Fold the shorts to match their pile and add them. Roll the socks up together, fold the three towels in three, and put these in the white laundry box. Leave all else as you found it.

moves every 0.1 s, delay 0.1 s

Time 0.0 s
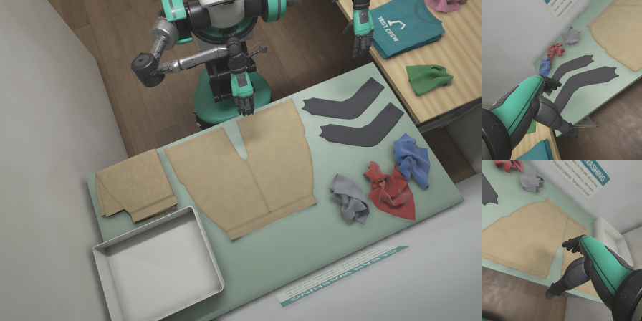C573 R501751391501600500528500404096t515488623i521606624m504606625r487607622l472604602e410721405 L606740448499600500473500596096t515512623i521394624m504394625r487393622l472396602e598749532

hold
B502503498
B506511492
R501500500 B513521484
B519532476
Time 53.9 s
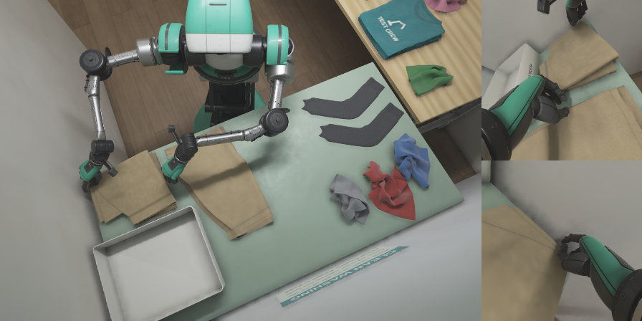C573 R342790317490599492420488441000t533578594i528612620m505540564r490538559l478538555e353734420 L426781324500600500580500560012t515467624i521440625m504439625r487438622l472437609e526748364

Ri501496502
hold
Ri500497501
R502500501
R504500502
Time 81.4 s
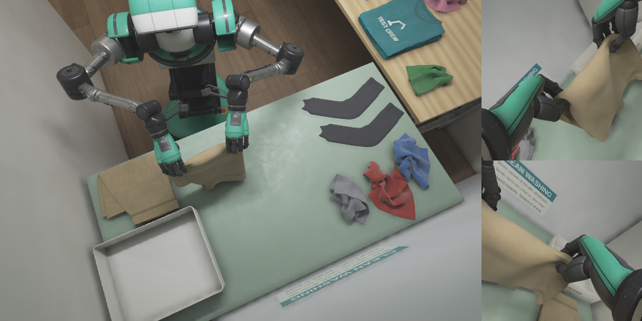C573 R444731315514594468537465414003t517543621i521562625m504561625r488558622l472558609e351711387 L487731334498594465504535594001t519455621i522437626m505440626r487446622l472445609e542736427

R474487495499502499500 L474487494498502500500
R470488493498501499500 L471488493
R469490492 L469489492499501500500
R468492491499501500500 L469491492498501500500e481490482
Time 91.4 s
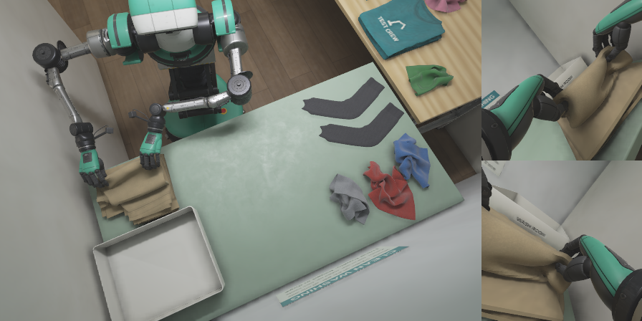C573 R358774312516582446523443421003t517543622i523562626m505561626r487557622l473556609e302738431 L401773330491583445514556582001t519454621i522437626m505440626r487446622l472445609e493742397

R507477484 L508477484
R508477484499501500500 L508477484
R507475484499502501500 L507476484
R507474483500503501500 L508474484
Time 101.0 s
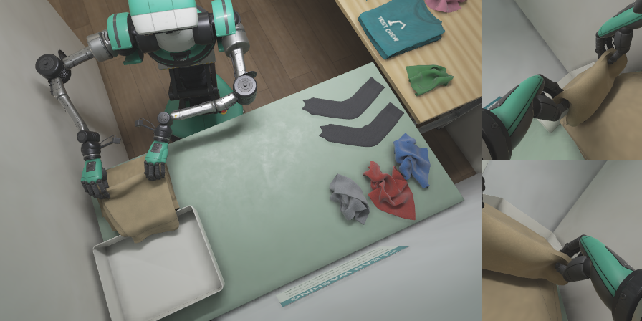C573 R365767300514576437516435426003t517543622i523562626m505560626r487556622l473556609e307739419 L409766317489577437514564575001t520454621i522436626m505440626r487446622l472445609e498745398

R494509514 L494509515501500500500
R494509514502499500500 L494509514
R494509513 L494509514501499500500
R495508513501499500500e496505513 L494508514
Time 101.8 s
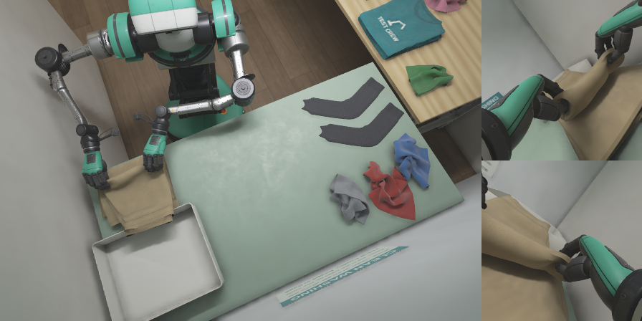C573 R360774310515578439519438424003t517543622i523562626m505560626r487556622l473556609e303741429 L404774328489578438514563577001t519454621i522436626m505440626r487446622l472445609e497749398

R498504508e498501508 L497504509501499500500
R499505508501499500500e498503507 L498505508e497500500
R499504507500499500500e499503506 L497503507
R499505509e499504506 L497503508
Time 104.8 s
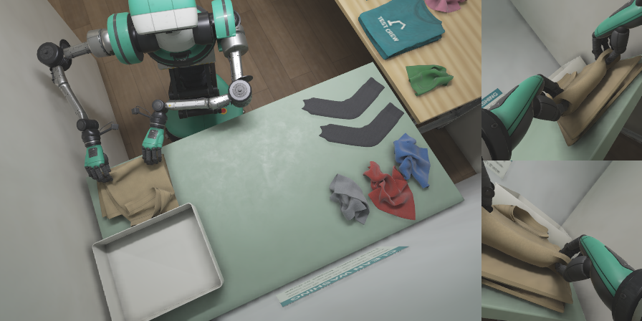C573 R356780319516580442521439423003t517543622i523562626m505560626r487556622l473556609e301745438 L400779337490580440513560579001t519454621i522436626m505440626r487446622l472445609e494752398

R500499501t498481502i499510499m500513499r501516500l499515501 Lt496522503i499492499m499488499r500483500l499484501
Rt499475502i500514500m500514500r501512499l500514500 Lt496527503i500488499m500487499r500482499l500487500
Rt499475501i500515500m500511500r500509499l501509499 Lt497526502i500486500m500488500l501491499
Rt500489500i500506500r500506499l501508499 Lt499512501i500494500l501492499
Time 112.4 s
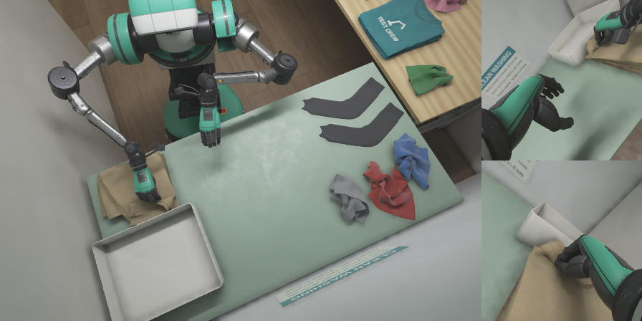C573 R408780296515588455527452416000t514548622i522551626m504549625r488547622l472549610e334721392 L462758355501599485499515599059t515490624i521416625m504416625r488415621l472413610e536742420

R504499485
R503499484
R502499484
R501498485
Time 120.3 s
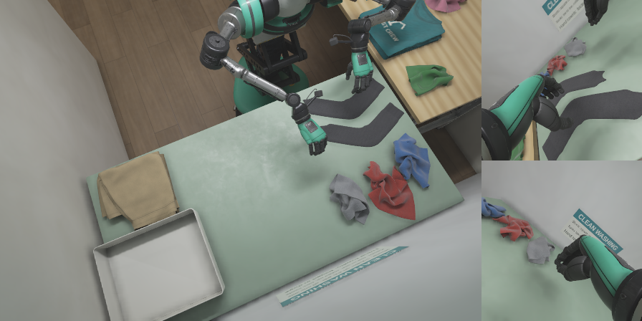C573 R569757340527588460548452427000t514544622i523552626m503550625r488551622l472553610e471712418 L611758411504599486478514597055t515488624i521418625m504417625r488417621l473416610e662742496

L541503496502515500500t500494500i500503500m500502500r500501500l500500499
L538504495502515500500t500503500i500501500
L536505494502514500500l500501500
L535507494503514500500
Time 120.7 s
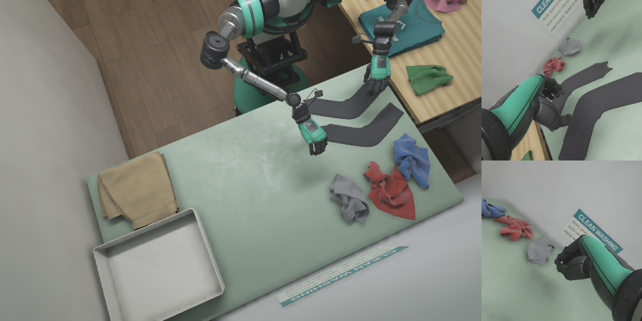C573 R569757340526588460548452427000t514544623i523552626m503550625r488551622l472553610e471712418 L625759410501599489496511599048t515483624i521420625m504419625r488419621l473417609e667743508

L534508494503514500500
L533508494502514500500
L531508494502514500500
Rt500501499 L529509493502514500500
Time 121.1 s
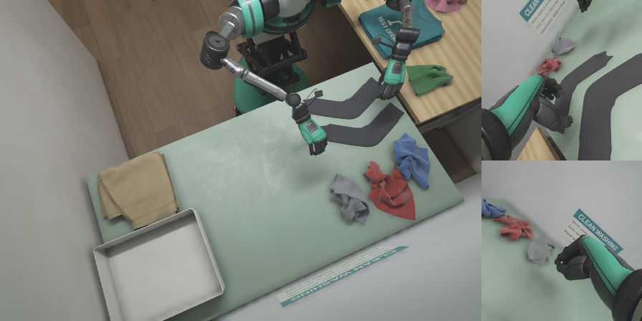C573 R569757340526588460548452427000t514545623i523552626m503550625r488551622l472553610e471712418 L641763407499600493518507598052t515487624i521420625m504420625r488419621l473417609e668745511

L528510492502515499500
L527511492501515499500e497501489
L526512493501514499500e497500489
L524514493501514499500
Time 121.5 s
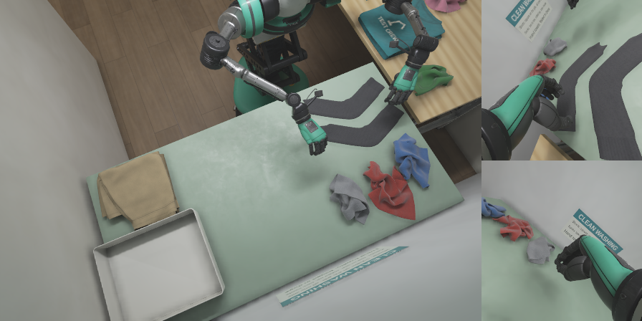C573 R569757340526588460548452427000t514544622i523552626m503550625r488551622l472553610e471712418 L653767404498600495539505592052t515487624i521420625m504420625r488419621l473417609e667746508

L523517492501514499500
L522520491501514499500
L521522491501514500500
L519523492500514500500
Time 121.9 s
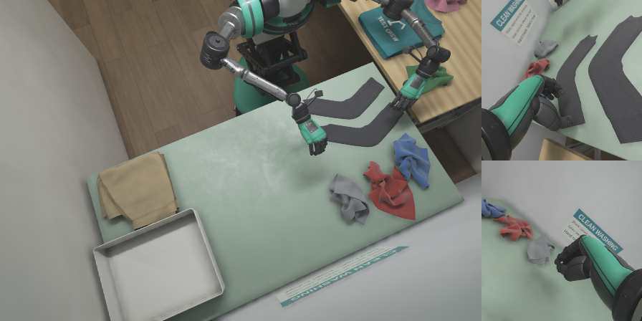C573 R569757340526588460548452427000t514544622i523552626m503550625r488551622l472553610e471712418 L661773402498600497554503584052t515487624i521420625m504420625r488419621l473417609e664747501

L517522492500513499500
L511514495500509499500
L504505498
hold
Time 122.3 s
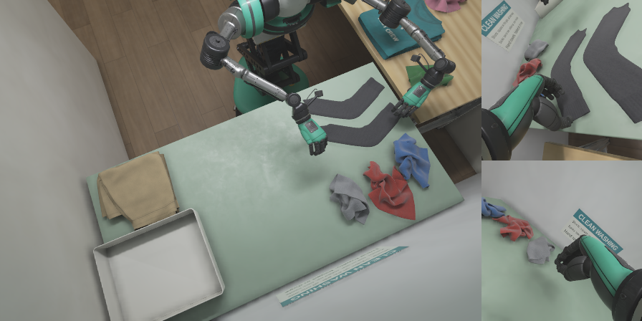C573 R569757340526588460548452427000t514544622i523552626m503550625r488551622l472553610e471712418 L668782399498600498568503573052t515487624i521420625m504420625r488419621l473417609e660748492

hold
hold
R499500500
R496500500502501499500
R492500499503503498500
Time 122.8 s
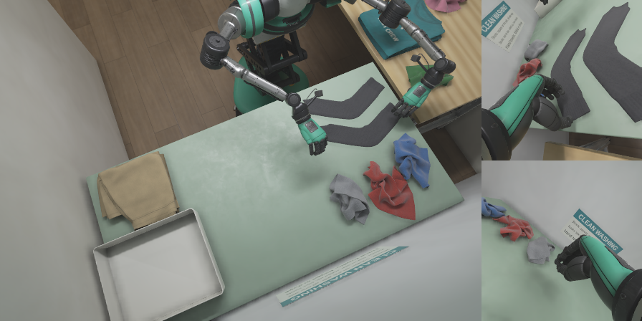C573 R569757340526588460548452427000t514544622i523552626m503550625r488551622l472553610e471712418 L668782399498600498568503573052t515487624i521420625m504420625r488419621l473417609e660748492

R489500499505504496500
R485500498507505495500i499497500e491497505
R481500498509506494500e490496506
R478500498511508492500e488496507
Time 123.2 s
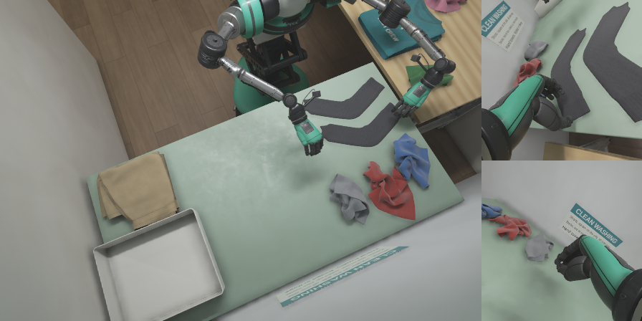C573 R565757339529589465542455421000t514544622i522552626m503550625r488551622l472553610e469712419 L668782399498600498568503573052t515487624i521420625m504420625r488419621l473417609e660748492

R475501499513509490500e486497508
R473499499514510488500e483497510
R470500500515511487500e482498511
R469499502517513484500e480500512
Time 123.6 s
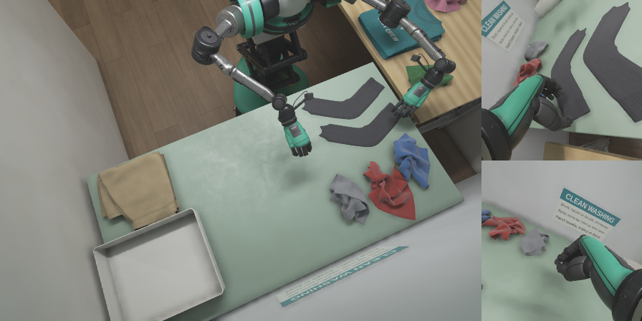C573 R555758339538589476526465410000t514544622i522552626m503550625r488551622l472553610e463711422 L668782399498600498568503573052t515487624i521420625m504420625r488419621l473417609e660748492

R469500504519514482500e479502513
R470499505520514480500e478504514
R470498505521514477500e478503516
R471496506522515474500e477506517
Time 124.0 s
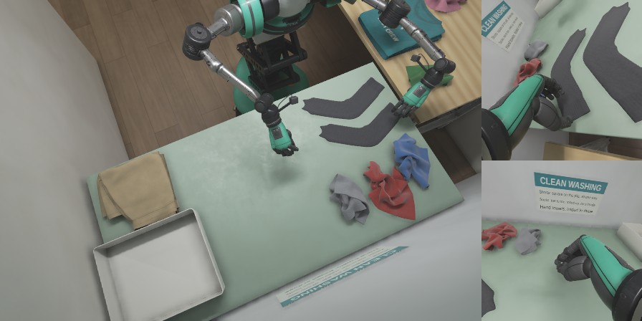C573 R543757341557582489502486401000t514544622i522552626m503550625r488551622l472553610e454712428 L668782399498600498568503573052t515487624i521420625m504420625r488419621l473417609e660748492

R473495508524516472500e477510517
R476494509525516470500e477514517
R478493509526516467500e478516517
R480492508527515464500e479519517
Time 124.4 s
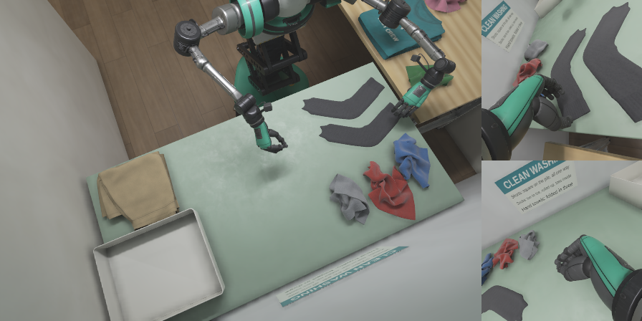C573 R533755344584555497481523404000t514544622i522552626m503550625r488551622l472553610e444715435 L668782399498600498568503573052t515487624i521420625m504420625r488419621l473417609e660748492

R482491508528514462500e480523517
R485490508529514461500e482524517
R488488507529513459500e485527515
R490489505530511457500e488532513
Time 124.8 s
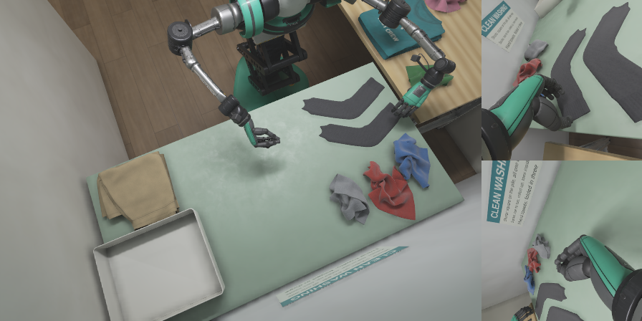C573 R526750347599507489488566426000t514544622i522552626m503550625r488551622l472553610e436724442 L668782399498600498568503573052t515487624i521420625m504420625r488419621l473417609e660748492

R492490504531509455500e490535510
R494491502533508455500e494534509
R497492501534506454500e498535507
R501494500534503454500e501537503
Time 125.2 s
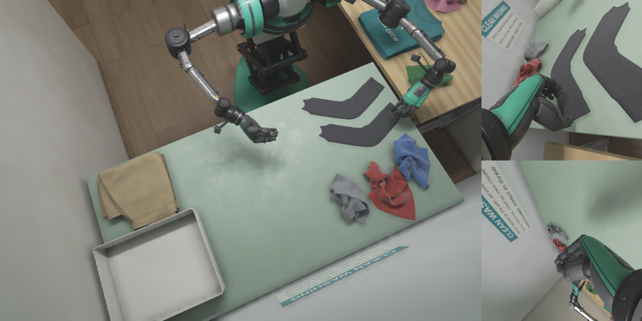C573 R522744348584456467530587461000t514544622i522552626m503550625r488551622l472553610e431737446 L668782399498600498568503573052t515487624i521420625m504420625r488419621l473417609e660748492

R504495496535502454500e505539500
R504500488538503453500e510539496
R501511475543507455500e516540491
R500521462546511459500e520535486
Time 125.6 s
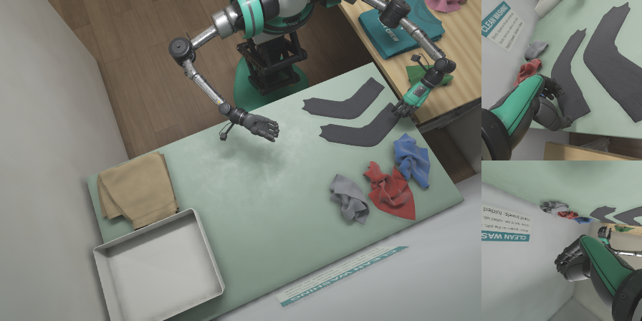C573 R522742344544439435580560498000t514544622i522552626m503550625r488551622l472553610e433752446 L668782399498600498568503573052t515487624i521420625m504420625r488419621l473417609e660748492

R503531459548512465500
R512539464548510470500
R523539474547507474500
R535538486546504477500
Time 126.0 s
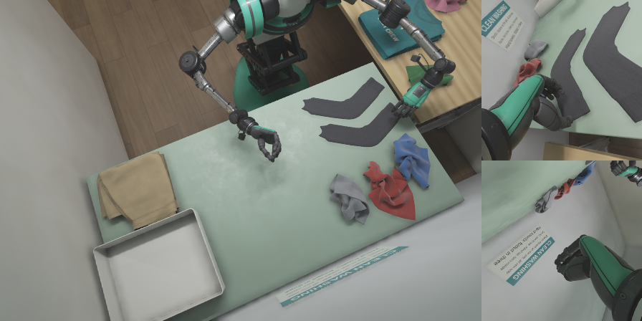C573 R523755328508482402599507507000t514544622i522552626m503550625r488551622l472553610e443765439 L668782399498600498568503573052t515487624i521420625m504420625r488419621l473417609e660748492

R545533498545502480500e531504474
R553528508543500484500t500501500i500498500e532499474
R556520517541498488500e532494474
R556515525539497491500e531491476
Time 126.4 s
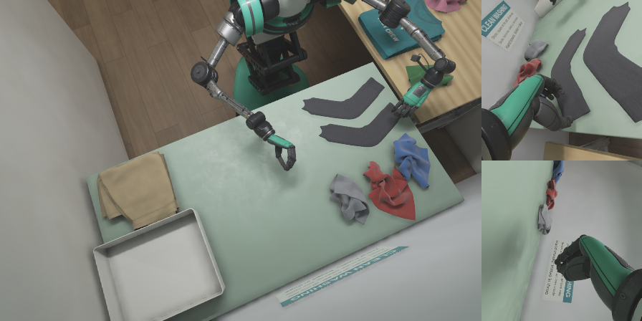C573 R542772326509542410597476498000t514544622i522552626m503550625r488551622l472553610e456767429 L668782399498600498568503573052t515487624i521420625m504420625r488419621l473417609e660748492

R554509530536496494500e530488477
R550503534532496497500e529486480
R544499537530496500500e528484482
R538494538527496502500e526482484
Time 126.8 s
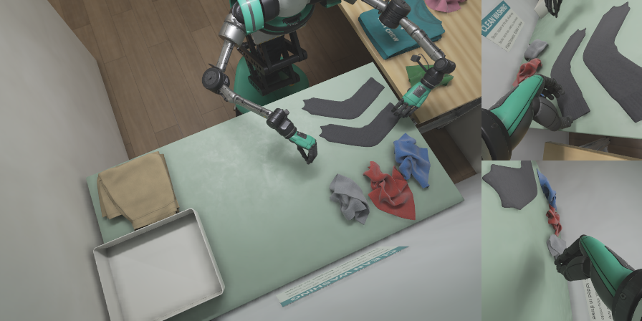C573 R565778339518580442595470489000t514543623i522551626m503550625r488551622l472553610e469763419 L668782399498600498568503573052t515487624i521420625m504420625r488419621l473417609e660748492

R532493538524496504500e524481486
R527492536521496505500e522482489
R522491533518497506500e520482491
R517491530515498507500e518483492
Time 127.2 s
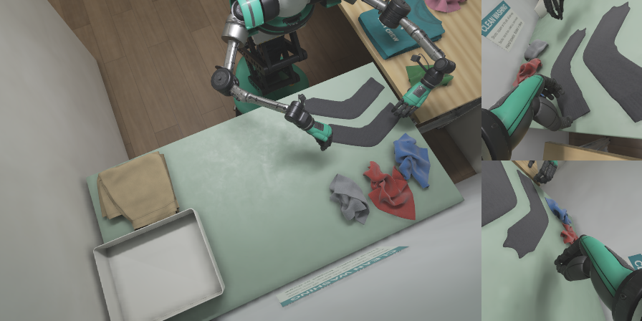C573 R579776356516595474597480485000t514543623i522551626m503550625r488551622l472553610e479755413 L668782399498600498568503573052t515487624i521420625m504420625r488419621l473417609e660748492

R513491526512498507500e516484494
R509492522510498506500e513486496
R507492518508499505500e510488497
R504494514507500504500t500501499e508491497
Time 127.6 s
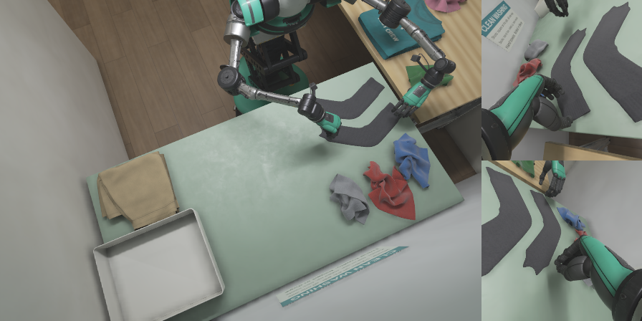C573 R585773367508599491599491486000t514543623i522551626m503550625r488551622l472553610e486749411 L668782399498600498568503573052t515487624i521420625m504420625r488419621l473417609e660748492

R503496510505500503500
R502497506
hold
hold
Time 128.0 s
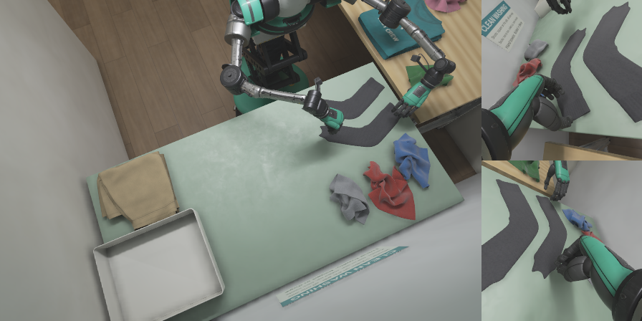C573 R586771373503600500599497486000t514543622i522550626m503549625r488551622l472553610e488746410 L668782399498600498568503573052t515487624i521420625m504420625r488419621l473417609e660748492

hold
hold
R503506500t500499500i501502501m500502500r500502500l500502500 L500501499t500499500i500501500m500501500r500501500l500501500
R506512500t500488501i502515503m500509501r499512501l499510501 L499502498
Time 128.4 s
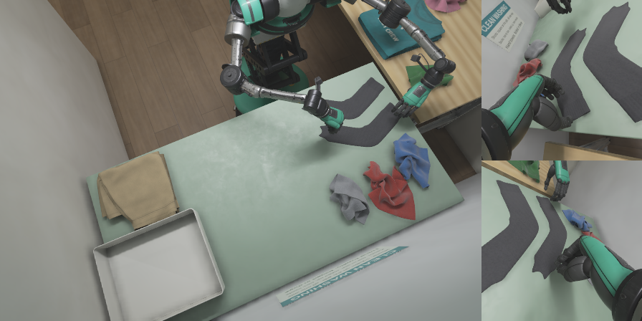C573 R586771373503600499599497486000t514543622i522550626m503549625r488551622l472553610e488746410 L668782399498600498568503573052t515487624i521420625m504420625r488419621l473417609e660748492

R508516501t500475502i501525502m500526503r499523501l499520501 L499503497
R508515501t500472501i500526501m500526501r500525500l499523500 L500504497
R507514501t500481500i499517499m501515499l501517499 L500504498
R506512500i498508498m501508498l502510499 L500503498500501500500
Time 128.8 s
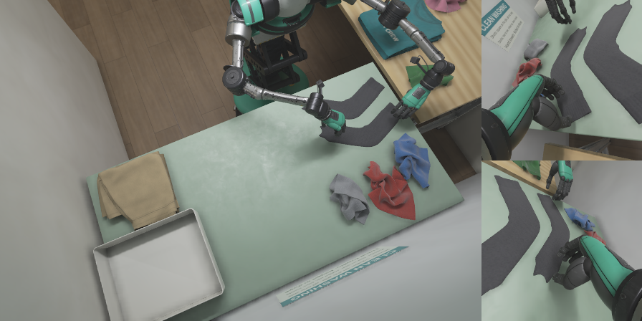C573 R590777373503600499599497486043t514518624i523576628m503575627r487576622l471575610e490749410 L668784397498600498568503573050t515486624i521421625m504421625r488420621l472418609e659749491

R506512501t501498500i498502498 L500503498
R505512501500501500500 L499503498
R505512500i500500499 L500504499
R504510500 L500504499
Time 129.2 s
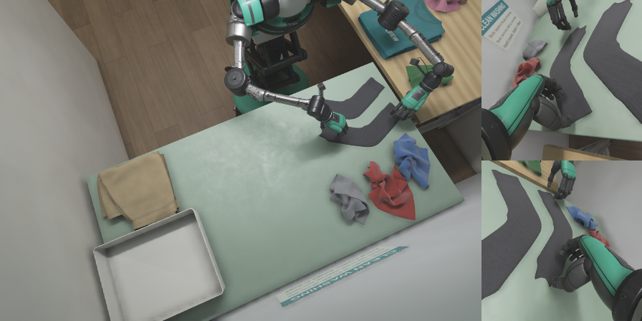C573 R592782373503600500599497485052t514513624i521580626m504579626r487580622l473582610e492751411 L668785397498600498569503572050t515486624i521421625m504421625r488420621l472418609e658749490

R504509500t501501501i500499500 L500504499
R503509501500500500500 L499504499
R502509501t500501500i499499500 L500504500
R501508500 L500504500500501500500
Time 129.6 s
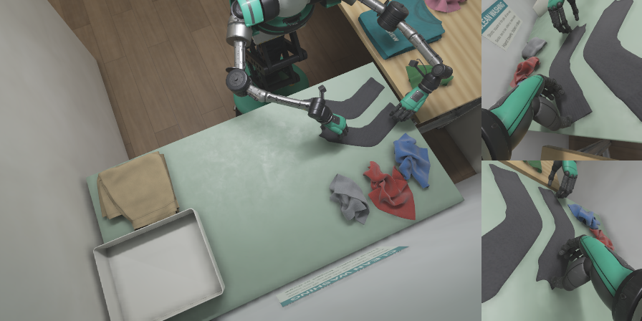C573 R593786373502600500599497485051t515514625i522579626m504580626r487580622l473582610e493753411 L668787396498600498569503572050t515486624i521421625m504421625r488420621l472418609e658749489

R500507500 L500504500
R500506500 L499505500
R500506500 L500505501
R500506500 L500505501
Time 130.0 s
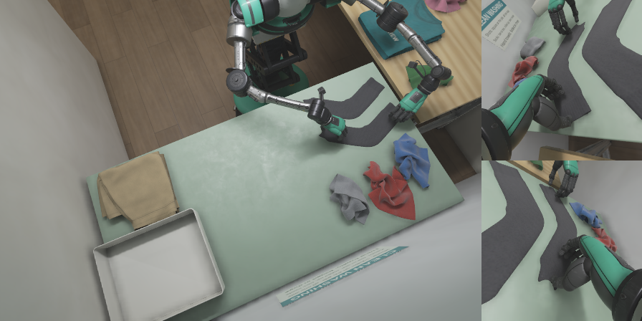C573 R594789373502600500599497485050t515514624i521579626m504580626r487580622l473582610e493754411 L668789396498600498569503572050t515486624i521421625m504421625r488420621l472418609e657750489

R500505501e499499500 L500504500
R499505500 L499505500
R499504500 L500505500
R500504500 L500505500
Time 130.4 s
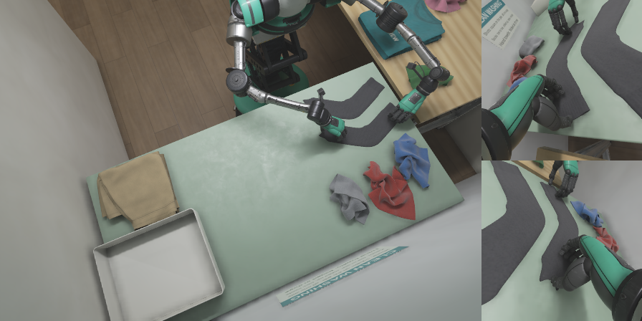C573 R594792373502600500599497485050t515514624i521579626m504580626r487580622l473582610e493754411 L668791396498600498569503572050t515486624i521421625m504421625r488420621l472418609e657751489

L500503500
hold
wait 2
R500501500 L500502500
R500503500t500502500i500498500m500498500r500498500l500499500 Lt500498500i500502500m500502500r500503500l500502500
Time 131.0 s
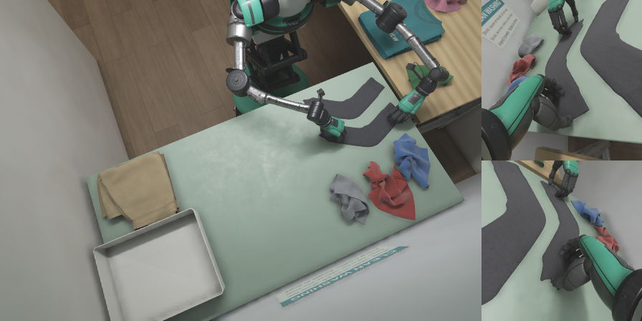C573 R594792373503600500599497485050t515514624i521579626m504580625r487580622l473582610e493755411 L668792396498600498569503572050t515486624i521421625m504421625r488420621l472418609e657751489

Rt500505500i500497500r500494500l500494500 L499502500t501491500i500504500r500507500l500506500
R502501500t501515498i500492499m500496499 L499502499t501481497i500510499m500505499l500506500
Rt502526494i500486497m500492498r500495500l500495499 L498502498t503470493i500516497m500509498r500505500l500505500
R502501500t503532490i500482496m500489498r500496500l500496499 L498502498t503469490i499518496m500511498r500505500l500505500
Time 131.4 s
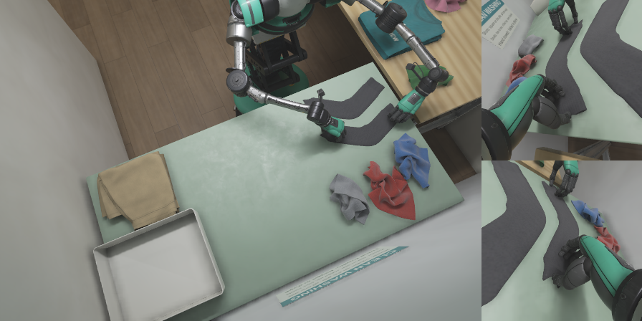C573 R594793373503600499599497485036t515524623i521574625m504576625r487574622l473576610e493755411 L667792396498600498569502572032t516473623i521428625m504424625r488426621l472424609e657752489

R502500499t502522493i500486497m500490499r500494500l500495500 L499501499t501483495i499512498m500509499r500506500l500507500
Rt500506499i500494499r500493500l500494500 L499500499t499500501i500504500m500506500r500508500l500508500
R502500500500500499500t499495504i500498501r500493500l500493500 L499500499t499506504i500502501r500508500l500508500
R502500500t499494504i500498501m500498501r500494500l500494500 L498500498499500500500t499507504i500500501m500502501
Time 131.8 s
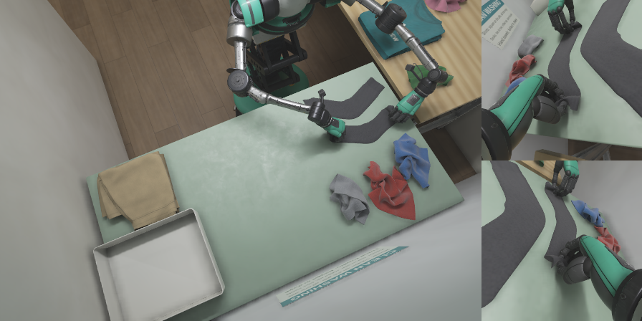C573 R595793373503600500599497485003t517546618i521561623m504565623r487567622l473570609e494755411 L667793395498600498570503572004t517456619i521439623m504435624r488434622l472432609e657752488

R502500500t499492504i500501501m500500501r500498500l500498500 Lt499508503i500498501m500500501r500501500l500501500
R502500500t499489503i500504501m500501501r500502500l500501500 L499500499t499510503i500495501m500499501r500497500l500497500
R503500500t499487503i500506502m500503501r500504500l500503500 L499501499500500501500t499511502i501494501m500498501r500496500l500495500
R503500499500500499500t499492502i500503501m500500501r500501500l500501500 L498501498t499506502i501497501m500500501r500499500l500499500
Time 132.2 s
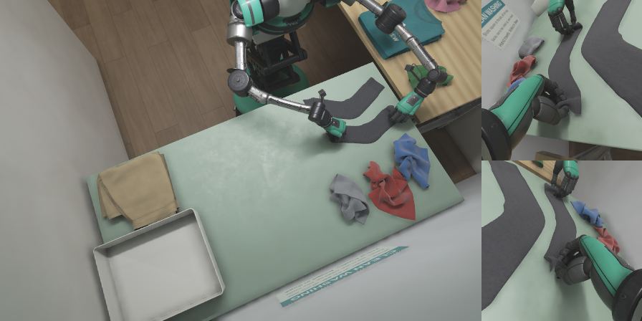C573 R596793373503600500599496485014t516535623i521562624m504565624r487565622l473567609e494755411 L666793395498600497569504572015t515467623i520438624m504435624r488435621l472433609e656752488

Ri500502501 L498501498i501498501
R502501500t500505499i500499500m500500501r500495500l500495500 L498501499t500499501i500500501m500502501r500502500l500503500
R502501500t501515496i500494498m500498499r500495500 L498501498499500501500t501494499i500502500m500501500r500505500l500505500
R503501499500500499500t503525491i500488496m500495497 Lt502481494i499509497m500505498r500506500l500505500
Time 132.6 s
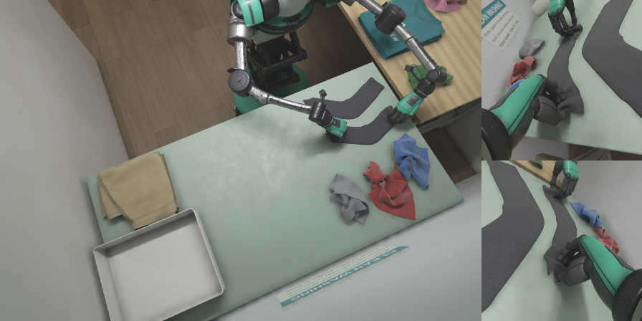C573 R597793373504600500599496485017t515532624i521563625m504565625r487563622l473565609e495755412 L665792394497600497569504572019t515470625i521436625m504436625r488436621l472434609e656752487

Rt504529487i499485495m500493497l500498500 L499502498t503470488i499515495m500508497l500505500
R502500500499500499500m500494498r500499500 L498501498t503472487i499515495m500508497
R502499500i499487495m500495499r500498500l500498500 Lm500506498r500501500
R503500500t503519490i500485494m500495499l500498500 L498500498t503479489i499514494m500505498r500502500l501502500
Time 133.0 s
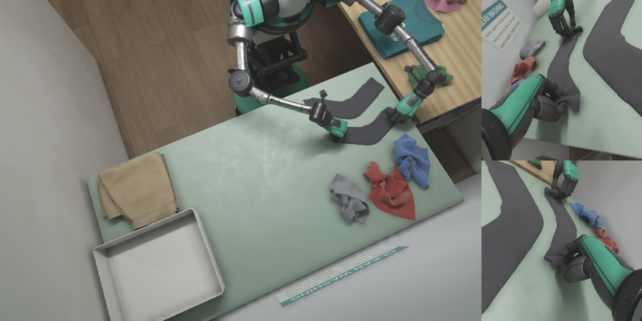C573 R598793373506600499599494485000t516546620i520560624m504559623r487560622l472562609e496756412 L665793393496600496569505572000t516455620i521441624m504442623r488441621l472440609e656752487

R504500499i500484494r500498500l500498500 L498500498t503479489i500516494m500506498r500503500
R503500499t503520490m500495498r500498500l500498500 L497500498t503478489i500516494l500502500
R502499500i499484494m500494498r500498500l500498500 L498500499m501506498l500502500
Ri499483494 L499500499i498517494m501506498r500502500
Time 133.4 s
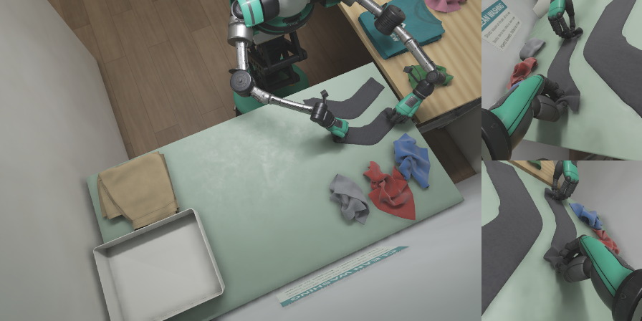C573 R599793373506600499599494485000t516546620i521560624m504559623r487558622l472559609e497756412 L664793392496600496569505572000t516454620i522440625m503443623r488444621l472442609e655752487

Rt503520489r500499500l500499500 Lt503478488i498518493l500502500
Rt503521489m501494498r500498500l500499500 Lm500507497
R500499500i498483493m501493498l500499500 Lt503477488i500519493r500501500
Rl500499500
Rt503522488i498482493l500499500
